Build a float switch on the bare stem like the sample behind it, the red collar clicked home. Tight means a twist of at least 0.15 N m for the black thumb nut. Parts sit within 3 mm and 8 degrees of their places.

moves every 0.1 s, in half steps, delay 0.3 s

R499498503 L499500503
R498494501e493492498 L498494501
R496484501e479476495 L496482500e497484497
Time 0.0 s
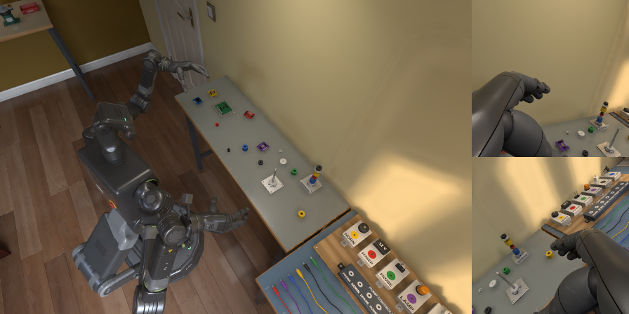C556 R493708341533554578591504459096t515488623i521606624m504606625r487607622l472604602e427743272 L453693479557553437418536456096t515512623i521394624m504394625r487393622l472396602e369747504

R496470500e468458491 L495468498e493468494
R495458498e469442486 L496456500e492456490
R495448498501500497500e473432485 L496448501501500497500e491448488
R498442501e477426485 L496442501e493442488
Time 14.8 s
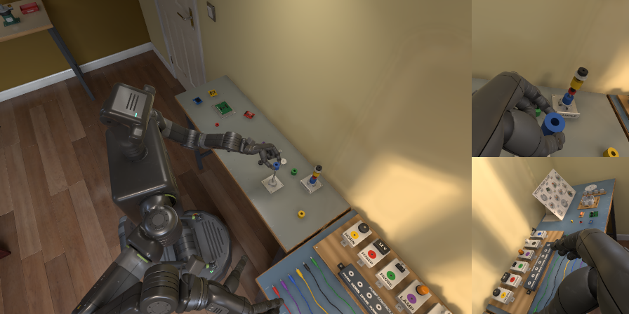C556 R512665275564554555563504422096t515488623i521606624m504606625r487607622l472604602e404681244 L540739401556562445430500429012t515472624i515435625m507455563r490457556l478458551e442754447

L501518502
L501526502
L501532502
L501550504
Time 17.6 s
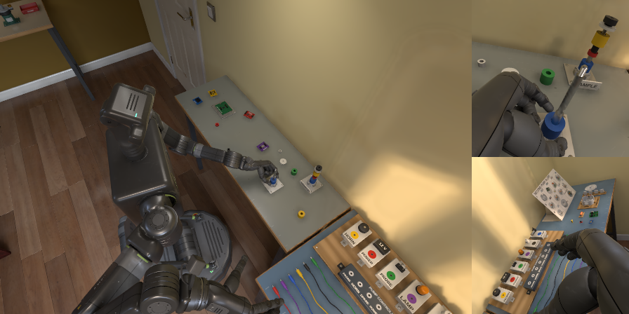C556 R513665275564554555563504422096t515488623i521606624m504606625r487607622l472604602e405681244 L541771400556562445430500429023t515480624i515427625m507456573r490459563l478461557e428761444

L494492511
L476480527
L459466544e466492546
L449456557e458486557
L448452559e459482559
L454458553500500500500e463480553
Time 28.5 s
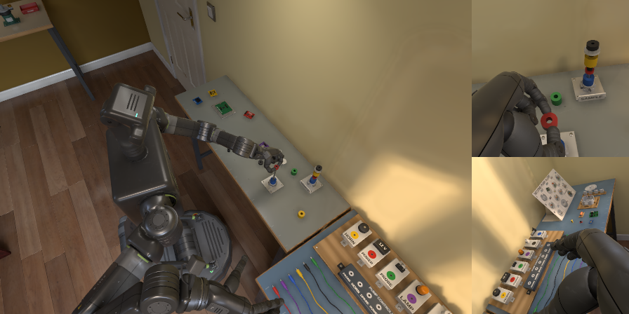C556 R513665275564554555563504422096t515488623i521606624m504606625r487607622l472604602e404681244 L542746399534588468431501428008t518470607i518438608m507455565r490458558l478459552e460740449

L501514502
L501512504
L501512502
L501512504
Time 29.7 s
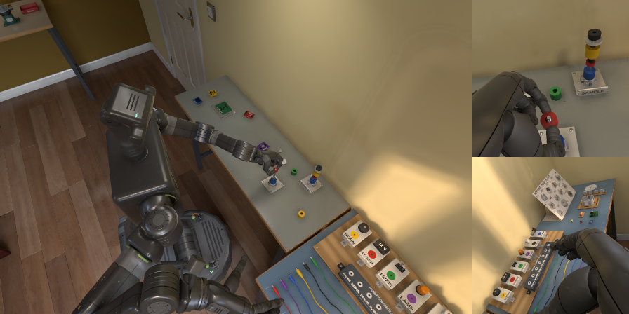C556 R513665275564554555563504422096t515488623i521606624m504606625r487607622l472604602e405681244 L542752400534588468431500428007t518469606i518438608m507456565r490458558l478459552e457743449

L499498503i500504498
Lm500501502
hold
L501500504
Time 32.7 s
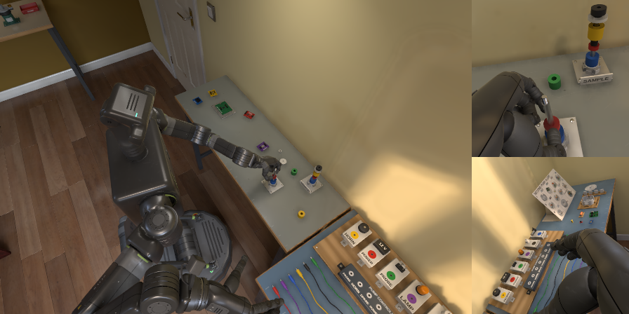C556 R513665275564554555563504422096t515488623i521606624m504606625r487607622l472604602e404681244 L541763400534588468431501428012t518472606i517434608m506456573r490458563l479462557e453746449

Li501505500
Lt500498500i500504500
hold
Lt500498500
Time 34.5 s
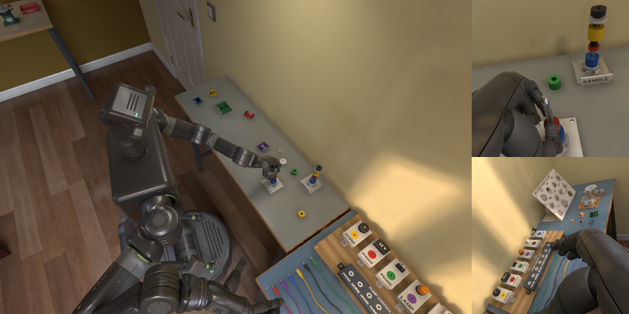C556 R513665275564554555563504422096t515488623i521606624m504606625r487607622l472604602e404681244 L542763400534588468431501428001t518465606i519441608m507457574r490460566l478461560e453746449

L500518504
L501526504
L501534504i499500501
L501538504500500504500
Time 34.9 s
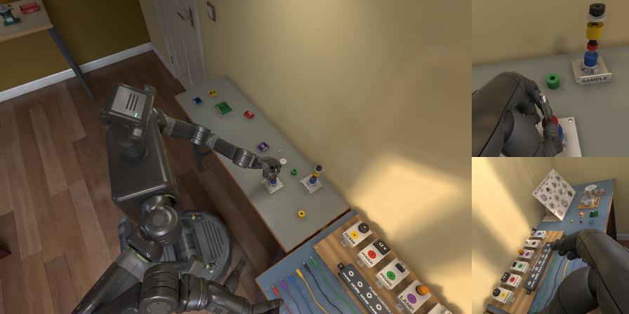C556 R512664275564553555563504422096t515488623i521606624m504606625r487607622l472604602e404681244 L542764400535588468431501428001t518464605i519441607m507457574r490460566l478461560e453747449

L500538504t499498500i500502500m500500499r500500499l501500499
Lt499494499i501505499m500500497r500500497l501500497
Lt499493499i501505499
Lm500500497r500500497l501500497
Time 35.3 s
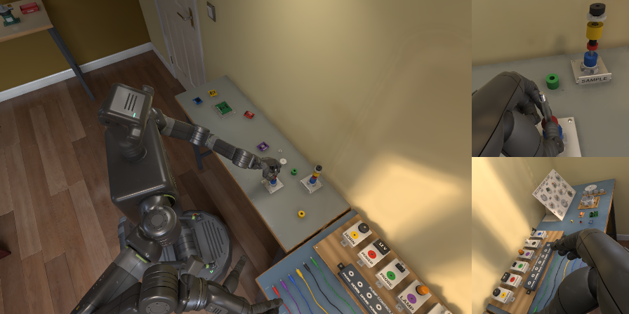C556 R512664275564553555563504422096t515488623i521606624m504606625r487607622l472604602e405681244 L542765400536587467431501428000t519465604i519442606m507457574r490460566l478461560e452747449

Lm500500497r500500497
Lm500500497r500500497l501500498
L500530504m500500497r500500497l500500498
L500522504
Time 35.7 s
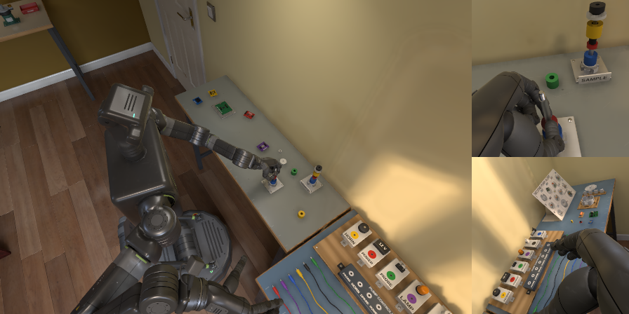C556 R512665275564553555563504422096t515488623i521606624m504606625r487607622l472604602e405681244 L542765399536587467431501428000t520464603i519443604m507456571r490460563l479461557e452747449

L501510504t499497500i500502500r500500499
L501496502t500500499i500500499m500500502r500500501l500500501e507494502
L501492502t500501500i500499500m500500502
L499490503t500503500i500498500r500500501
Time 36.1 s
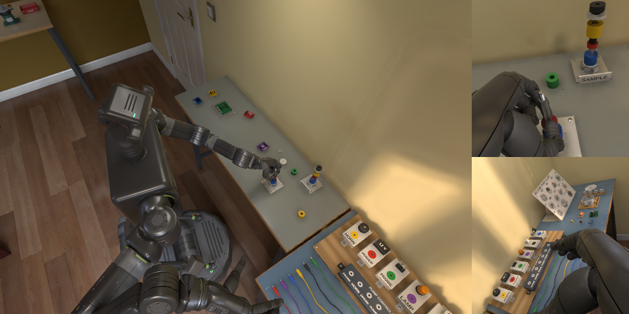C556 R512665275564554555563504422096t515488623i521606624m504606625r487607622l472604602e405681244 L542765400535588467431501428000t520463604i519443605m507456567r490460559l479461554e452747449

Lt500503500i500498500
Lt500503500i500497500
L501504502t499506502i499494501m500500502r500500502l500500502
L503512501t498506502i498493502m500500503r500499504
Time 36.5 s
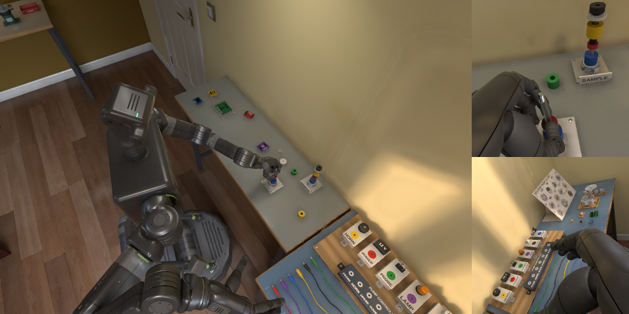C556 R513665275564554555563504422096t515488623i521606624m504606625r487607622l472604602e405681244 L542764400534588468431500428001t520466603i519442605m507456569r490461561l479461555e453746449

L503518501t498505502i498495502m500500504l500500503
L501518504i499497502r500500502
L501512504r500500502
Ll501500501
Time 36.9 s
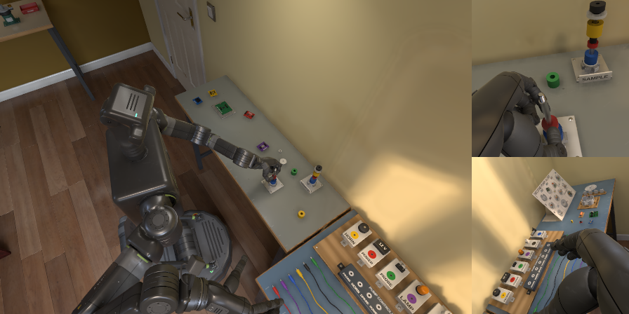C556 R513665275564554555563504422096t515488623i521606624m504606625r487607622l472604602e404681244 L542765399534588467431500428011t518472605i518435606m507457572r491460564l478461557e453746449

L501502502
Lt500498500i500503500m500500501l500500501
Lt500495500i500505500
hold
Li501505500
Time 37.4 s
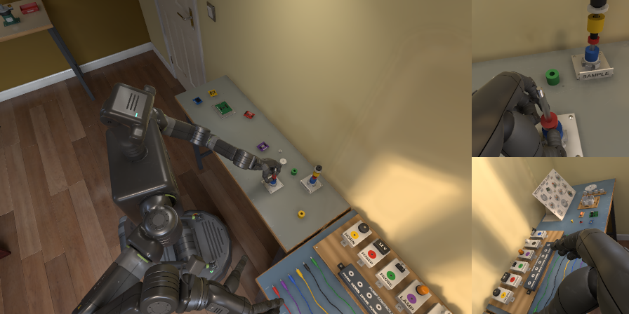C556 R513665275564554555563504422096t515488623i521606624m504606625r487607622l472604602e404681244 L542767400534588467431500428014t517474606i517433608m507457574r491460566l479461559e452747449

Lt500501500i500501499
Lt500498499i501504498m500500498r499500498l500500499
Lt501495498i501506497m500500497r500500497l501500497
Lt501493497i501506497m500500497r500500497
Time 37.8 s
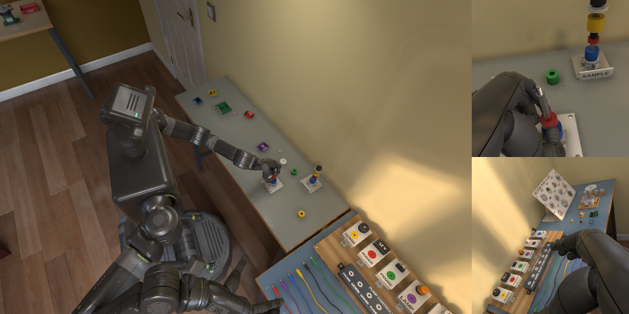C556 R513665275564554555563504422096t515488623i521606624m504606625r487607622l472604602e404681244 L542767400534588467431500428008t517470606i518437608m507457574r491460566l479461560e452747449

Lt500492497i501508497m500500497r500500497l501499497
Lt500493497m500500497r500500497
Lm500500497r500500497l500500498
Lm500500497r500500497l500500498
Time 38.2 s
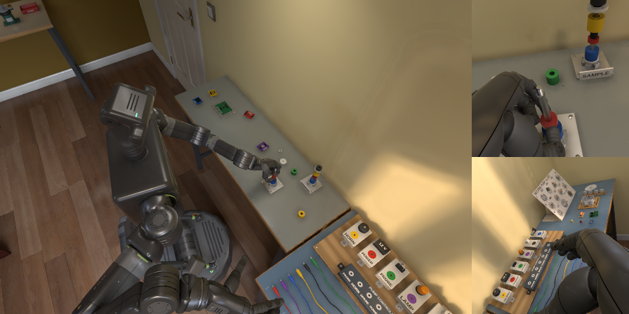C556 R513665275564554555563504422096t515488623i521606624m504606625r487607622l472604602e404681244 L542767400534588467431500428007t518470606i518439607m507457572r490460564l479461558e452747449

hold
Lm500500497r500499497l500499498
hold
Lt501494497m500500497l500499498
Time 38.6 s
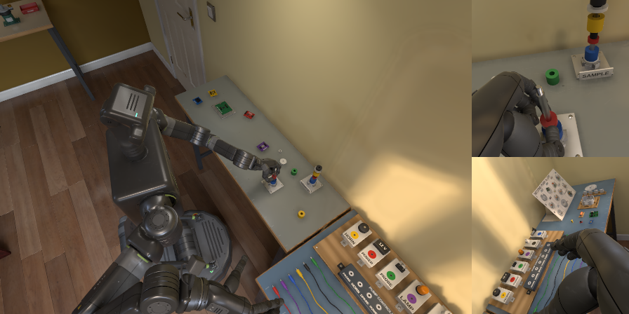C556 R513665275564554555563504422096t515488623i521606624m504606625r487607622l472604602e404681244 L542767399534588467431500428006t517468606i518438608m507456567r490460559l479460554e452747449

Lm500499498r499499499
hold
L501502504
Lm500499499r500498499
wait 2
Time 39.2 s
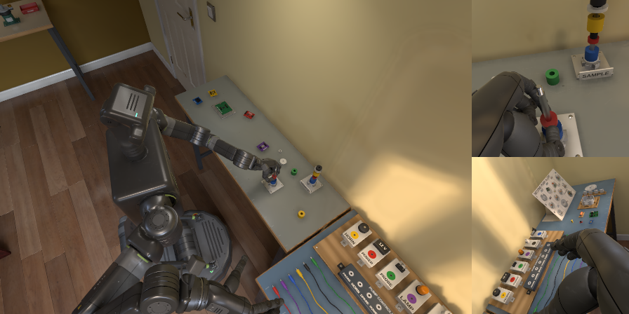C556 R513665275564554555563504422096t515488623i521606624m504606625r487607622l472604602e404681244 L542767400534588467431500428006t518468606i518438608m507455563r490458556l478459551e452747449

L503498503
L503496503
L501494502
L501494502
L501494502
hold
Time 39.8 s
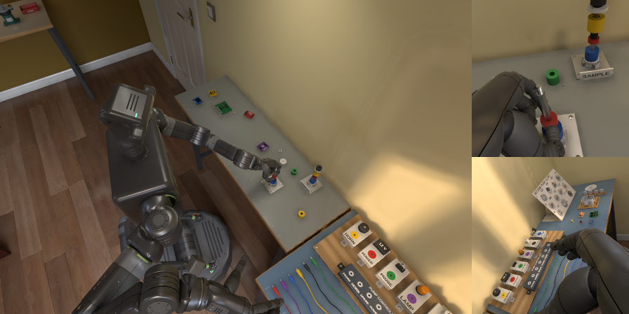C556 R513665275564554555563504422096t515488623i521606624m504606625r487607622l472604602e405681244 L542767400534588468431500428007t518468606i518438608m507455562r490457556l478459551e452747449

hold
hold
hold
hold
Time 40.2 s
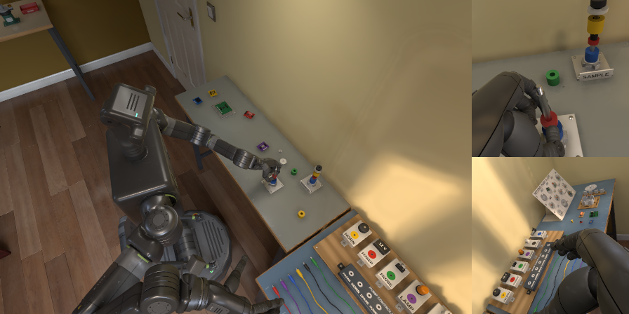C556 R513665275564554555563504422096t515488623i521606624m504606625r487607622l472604602e404681244 L542766400534588468431500428007t518468606i518438608m507455562r490457556l478459551e452747449

L501502502
L501504502
L501506502
Lt500495498i501507497
L501504504t500498499i500502499
Lt500501500i500499500
Lt500502500i500499500
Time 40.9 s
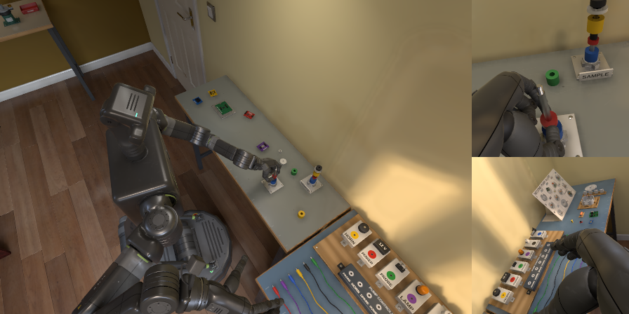C556 R513665275564554555563504422096t515488623i521606624m504606625r487607622l472604602e404681244 L542767400534588467431500428007t518468606i518438608m507455562r490457556l478459551e452747449

Lt500502500i500499500
Lt500503500i500498500
Lt499506501i499494499m500501502r500501501l500501501
L501500502t499505500i499495499m500501505r500501502l500501504
